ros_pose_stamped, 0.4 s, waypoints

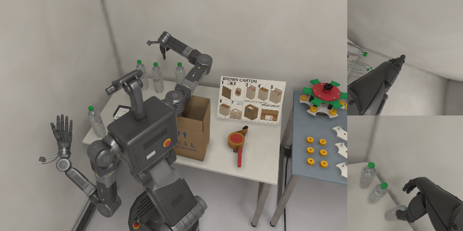R 507 -567 1123, 4 -3 -100, 81 -58 5, 56, tips 15 11 124, 23 82 126, 7 82 125, -10 40 66, -22 39 59. L 347 251 1219, 12 -48 87, -92 27 27, 29, tips 56 -104 74, 26 -141 100, 4 -154 102, -18 -145 97, -40 -123 85. Base. Camera -787 419 2228, 54 -42 -73, -67 -73 -7
right_pose: {position: {x: 0.5068, y: -0.5669, z: 1.1231}, orientation: {x: 0.889, y: 0.458, z: 0.011, w: 0.022}}
right_gripper: {position: 0.0560}
right_thumb: {thumb_x: 0.0151, thumb_y: 0.0112, thumb_z: 0.1242}
right_index: {index_x: 0.0234, index_y: 0.0820, index_z: 0.1257}
right_middle: {middle_x: 0.0065, middle_y: 0.0824, middle_z: 0.1255}
right_ring: {ring_x: -0.0098, ring_y: 0.0403, ring_z: 0.0656}
right_little: {little_x: -0.0215, little_y: 0.0393, little_z: 0.0594}
left_pose: {position: {x: 0.3467, y: 0.2512, z: 1.2195}, orientation: {x: 0.238, y: -0.094, z: 0.555, w: 0.791}}
left_gripper: {position: 0.0286}
left_thumb: {thumb_x: 0.0557, thumb_y: -0.1037, thumb_z: 0.0743}
left_index: {index_x: 0.0261, index_y: -0.1408, index_z: 0.1004}
left_middle: {middle_x: 0.0045, middle_y: -0.1538, middle_z: 0.1017}
left_ring: {ring_x: -0.0181, ring_y: -0.1454, ring_z: 0.0969}
left_little: {little_x: -0.0404, little_y: -0.1230, little_z: 0.0850}
base: {forward: 0.0000, left: 0.0000, turn_left: 0.000}

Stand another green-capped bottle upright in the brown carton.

right_pose: {position: {x: 0.4678, y: -0.6741, z: 1.0949}, orientation: {x: 0.922, y: 0.386, z: 0.010, w: 0.024}}
right_gripper: {position: 0.0561}
right_thumb: {thumb_x: 0.0153, thumb_y: 0.0115, thumb_z: 0.1246}
right_index: {index_x: 0.0234, index_y: 0.0822, index_z: 0.1257}
right_middle: {middle_x: 0.0065, middle_y: 0.0825, middle_z: 0.1255}
right_ring: {ring_x: -0.0098, ring_y: 0.0402, ring_z: 0.0655}
right_little: {little_x: -0.0214, little_y: 0.0388, little_z: 0.0597}
left_pose: {position: {x: 0.3461, y: 0.2513, z: 1.2197}, orientation: {x: 0.238, y: -0.094, z: 0.555, w: 0.791}}
left_thumb: {thumb_x: 0.0550, thumb_y: -0.1037, thumb_z: 0.0743}
left_index: {index_x: 0.0263, index_y: -0.1435, index_z: 0.0969}
left_middle: {middle_x: 0.0045, middle_y: -0.1537, middle_z: 0.1019}
left_ring: {ring_x: -0.0181, ring_y: -0.1453, ring_z: 0.0970}
left_little: {little_x: -0.0396, little_y: -0.1226, little_z: 0.0854}
base: {forward: 0.0001, left: 0.0001, turn_left: 0.000}
